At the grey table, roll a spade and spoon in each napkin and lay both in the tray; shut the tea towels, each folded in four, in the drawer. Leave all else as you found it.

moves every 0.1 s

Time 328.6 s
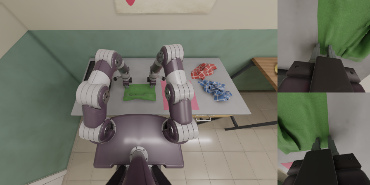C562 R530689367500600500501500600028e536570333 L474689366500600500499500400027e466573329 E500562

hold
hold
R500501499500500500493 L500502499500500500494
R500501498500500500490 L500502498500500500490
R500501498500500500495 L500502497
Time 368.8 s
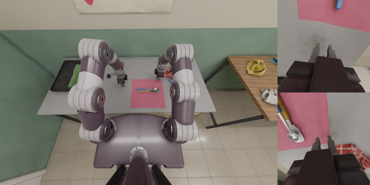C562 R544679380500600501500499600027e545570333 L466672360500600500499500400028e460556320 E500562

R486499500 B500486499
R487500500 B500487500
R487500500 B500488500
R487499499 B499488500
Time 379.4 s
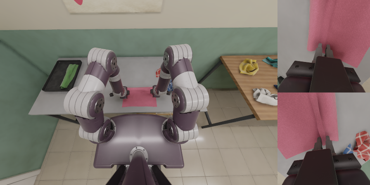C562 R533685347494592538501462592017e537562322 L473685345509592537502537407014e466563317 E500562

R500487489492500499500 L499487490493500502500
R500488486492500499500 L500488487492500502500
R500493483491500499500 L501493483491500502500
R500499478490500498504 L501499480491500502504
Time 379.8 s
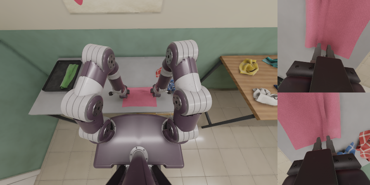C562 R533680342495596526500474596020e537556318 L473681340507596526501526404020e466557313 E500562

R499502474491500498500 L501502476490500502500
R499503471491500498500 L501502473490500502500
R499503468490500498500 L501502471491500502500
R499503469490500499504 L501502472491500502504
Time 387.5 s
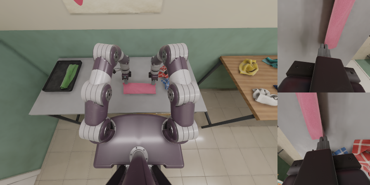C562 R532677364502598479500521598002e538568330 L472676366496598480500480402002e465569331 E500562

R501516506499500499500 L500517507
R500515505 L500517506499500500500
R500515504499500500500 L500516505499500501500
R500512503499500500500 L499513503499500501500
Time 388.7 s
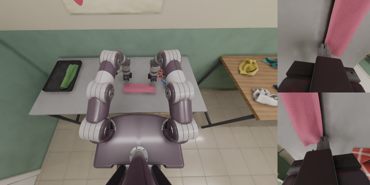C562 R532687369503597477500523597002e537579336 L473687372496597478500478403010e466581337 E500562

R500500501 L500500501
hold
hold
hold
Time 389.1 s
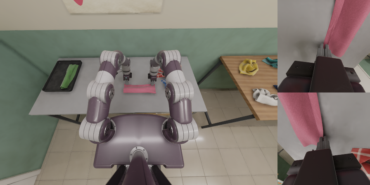C562 R532687369503597477500523597006e537580336 L473687372496597478500478403006e466581337 E500562

R500499499500500500507 L500499499500500500507
hold
hold
hold
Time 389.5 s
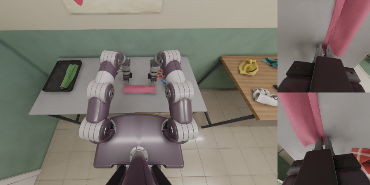C562 R532687369503597477500523597013e537580336 L473687372496597478500478403013e466581337 E500562

R500499500501500500500 L500499500501500500500
R500499504504500500500 L500499504504500499500
R500498509507500501500 L500498509507500499500
R499497512508500501500 L500498512508499499500
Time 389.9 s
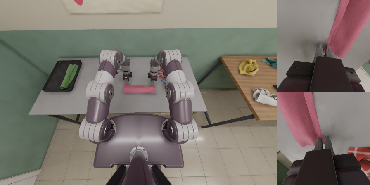C562 R532687372502599484500516599013e537579335 L473687375497599485500485401013e466580336 E500562

R500496511508500501509 L500496511507500498514
R502488504508500501500 L503488504507500498500
R504479496507500501512 L506481495507500499514
R506472490507500501500 L511477489508500499500
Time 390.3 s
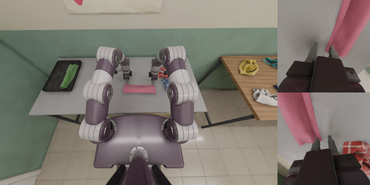C562 R534681373500600495500505600030e539572332 L475682376499600495500495400040e466574333 E500562

R508470487506500501500 L515478485507500499511
R510475482503500500500 L518487483
R512480478501500500500 L521496481500500500511
R515485472 L525500479
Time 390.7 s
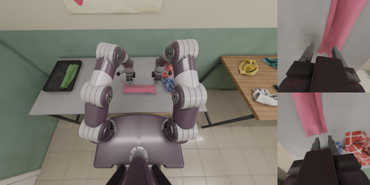C562 R538671365500600501500499600030e542559324 L483677369500600500500500400062e470565327 E500562

R517485467 L529500477500500499512
R517486464 L530500476
R516489466 L528499477500500500511
R514493471 L524500481
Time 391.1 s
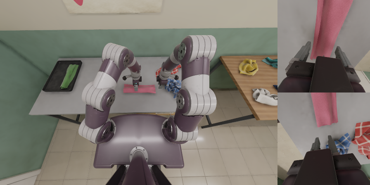C562 R545666351499600501500499600030e546550314 L496677359499600501500501400085e478563323 E500562

R510495477 L519500485
R506497487 L510500492
hold
R499499499 L500499499
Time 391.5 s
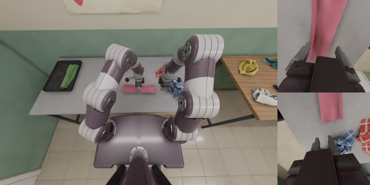C562 R548665346499600500500500600030e547547311 L499678356500600500500500400085e481563321 E500562

hold
hold
hold
L499502498500500500488
L500505497500500500477
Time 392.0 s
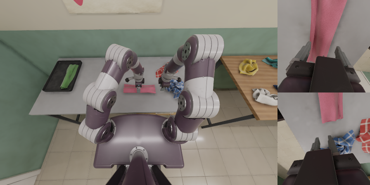C562 R547665346500600500500500600030e547547311 L500678356500600500500500400068e481563321 E500562

L500506496
L500507496
L500509497
L500511498
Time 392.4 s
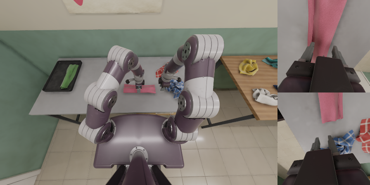C562 R547665346500600500500500600030e547547311 L500682355500600500500500400062e483565322 E500562

L499512499
L499512499
L499511499
L500508499
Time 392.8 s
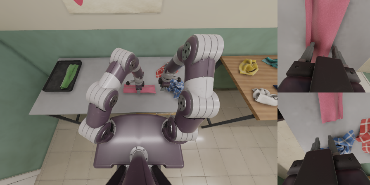C562 R547665346500600500500500600030e547547311 L500688354500600500500500400062e484569323 E500562

L500504499
hold
hold
L499499499500500499495
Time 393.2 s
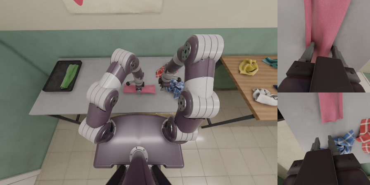C562 R547665346500600500500500600030e547547311 L500688354500600500500500400062e484570324 E500562

hold
L499499499500500500495
hold
hold
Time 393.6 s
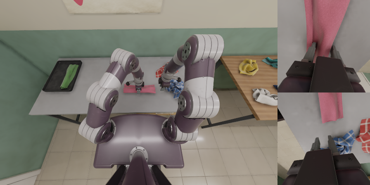C562 R547665346500600500500500600030e547547311 L500688354500600500500500400052e484570324 E500562

L500499499500500500495
hold
L500499500500500500495
hold
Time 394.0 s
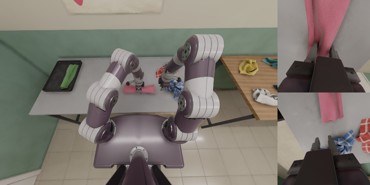C562 R547665346500600500500500600030e547547311 L500688355500600500500500400042e484570324 E500562

L499500499500500500497
hold
hold
L500499499500500500495
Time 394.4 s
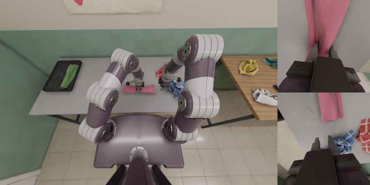C562 R547665346500600500500500600030e547547311 L500688354500600500500500400034e484570324 E500562

hold
L499499499500500500495
hold
hold
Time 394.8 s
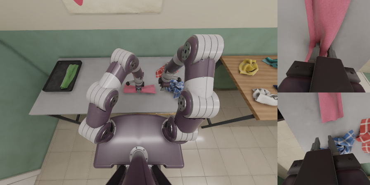C562 R547665346500600500500500600030e547547311 L500688354500600500500500400029e484570324 E500562

hold
L500500499501500500495
hold
L500499499500500500495
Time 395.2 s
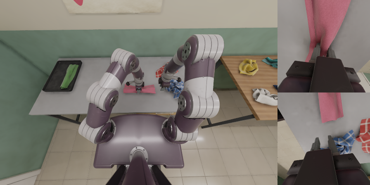C562 R547665346500600500500500600030e547547311 L500688354500600500500500400025e484570324 E500562

hold
L499500500500500500495
hold
hold
L499493500500499500500
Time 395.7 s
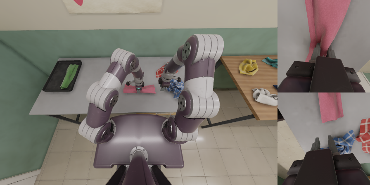C562 R547665346500600500500500600030e547547311 L500688355500600500500500400025e484570324 E500562

L498485501500497500500
L497479503500497500500
L496476503500497500500
L495478504500497500500
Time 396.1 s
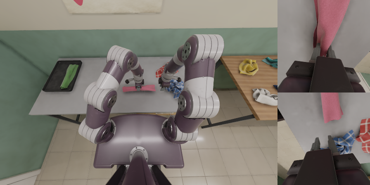C562 R547665346500600500500500600030e547547311 L499680356500600500505500400025e481564322 E500562

L494482504500496500500
L493486505500491500500
L491490505500485500500
L488492505500483500500
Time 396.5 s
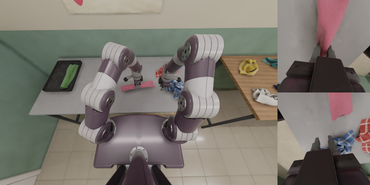C562 R547665346500600500500500600030e547547311 L496674358500600500519500402025e478561320 E500562

L486492505500483500500
L483492506500482500500
L480493506500482500500
L478494506500482500500
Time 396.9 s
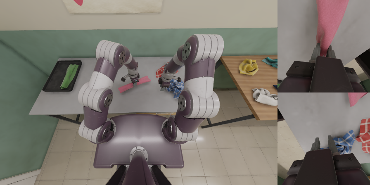C562 R547665346500600500500500600030e547547311 L490672361500600500541500409025e473559321 E500562

L476493507500482500500
L475493507500483500500
L474494507500483500500
L474495507500483501500
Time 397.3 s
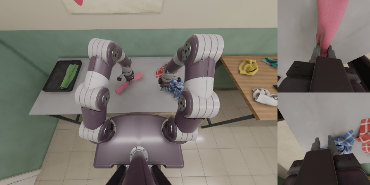C562 R548665346500600500500500600030e547547311 L478669365501600500567499426025e467557322 E500562

L473495507500482501500
L473495506500482500500
L473495506500483500500
L473495506500483500500
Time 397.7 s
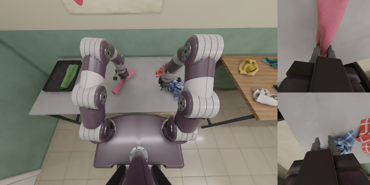C562 R548665346500600500500500600030e547547311 L466668368501600500584499446025e460557323 E500562

L474496506500482500500
L476497506500482501500
L477497505500482501500
L479497504501483500500
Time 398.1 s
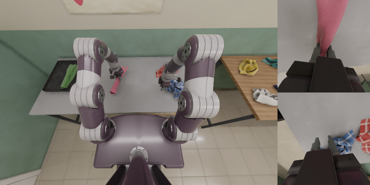C562 R548665346500600500500500600030e548547311 L455666371500600500596500471025e454557324 E500562

L481497504501483500500
L484498503500482500500
L487498502500483500500
L493498501500490501500
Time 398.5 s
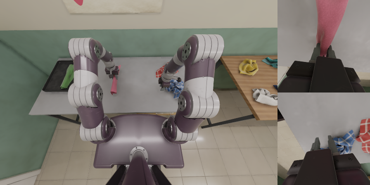C562 R548665346500600500500500600030e548547311 L448666373501600500600499498025e450558324 E500562

L498499500
hold
hold
hold
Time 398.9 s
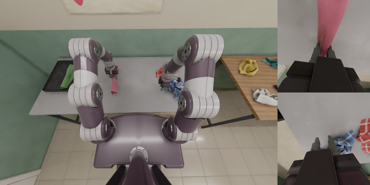C562 R548665346500600500500500600030e548547311 L448666373500600500600500501025e450558325 E500562

hold
hold
hold
B500502500
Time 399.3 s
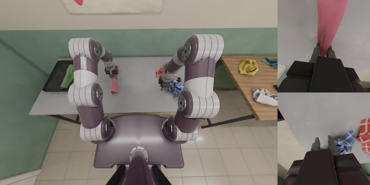C562 R548665346500600500500500600030e548547311 L448666373500600500600500500025e450558325 E500562

B501504500
B501505500
B501506500
B501508500
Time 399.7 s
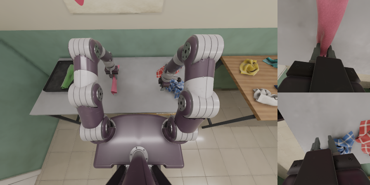C562 R548665346500600500500500600030e548547311 L448666373500600500600500500025e450558325 E500562

B501509500
B502509500
B502510500
B502510500
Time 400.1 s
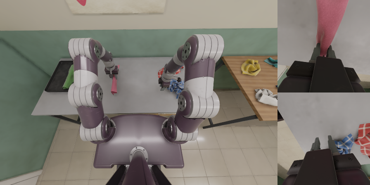C562 R548665346500600500500500600030e547547311 L448666373500600500600500500025e450558325 E500562

B501510501
B501509501
B501509500
B502508500
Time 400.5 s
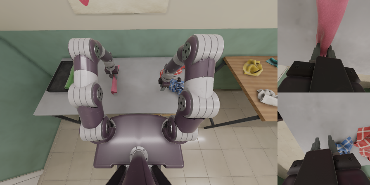C562 R548665346500600500500500600030e548547311 L448666373500600500600500500025e450558325 E500562

B502507500
B501506500
B500504500
B500502500
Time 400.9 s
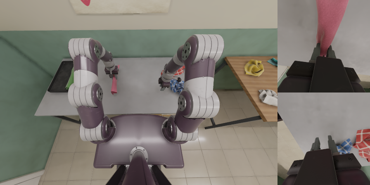C562 R548665346500600500500500600030e548547310 L448666373500600500600500500025e450558324 E500562

hold
B500501500
B501502500
B501504500
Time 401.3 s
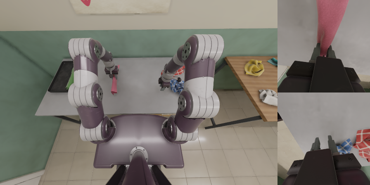C562 R547665346500600500500500600030e547547311 L448666373500600500600500500025e449558325 E500562

B501506500
B501507500
B501508500
B501508500
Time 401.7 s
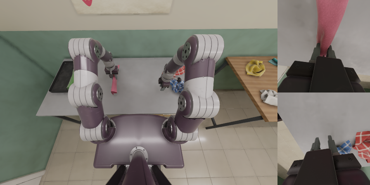C562 R548665346500600500500500600030e548547311 L448666373500600500600500500025e450558325 E500562

B502509500
B502510501
B502510501
B501510500
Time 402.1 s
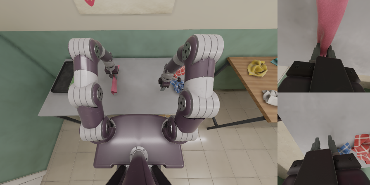C562 R548665346500600500500500600030e548547311 L448666373500600500600500500025e450558325 E500562

B501509500
B502509500
B502508500
B501507500
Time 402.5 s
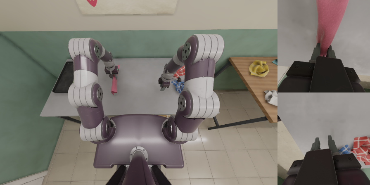C562 R548665346500600500500500600030e548547311 L448666373500600500600500500025e450558325 E500562

B501505500
B501504500
hold
B500501500
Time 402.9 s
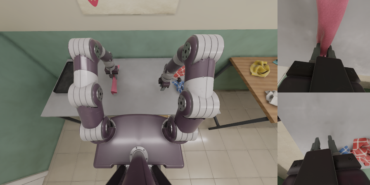C562 R548665346500600500500500600030e548547311 L448666373500600500600500500025e450558325 E500562

B500501500
B500503500
B500504500
B501505500
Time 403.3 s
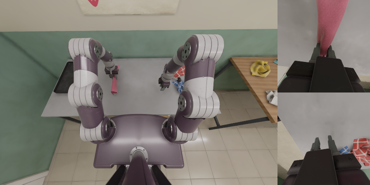C562 R547665346500600500500500600030e547547311 L448666373500600500600500500025e449558325 E500562

B501507500
B501508500
B502509500
B502509500
